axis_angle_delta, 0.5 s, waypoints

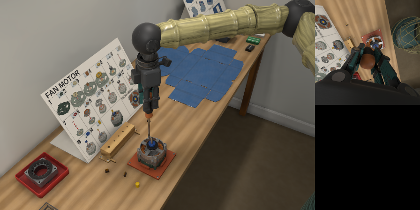R 672 -318 246, 0 0 -100, -77 63 0, 27. Camera 277 323 921, 36 -64 -68, -87 -50 0

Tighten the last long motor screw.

position: -0.1 -0.1 -0.2; rotation: 0.01 0.01 -1.00 57.7; gripper: 0.0
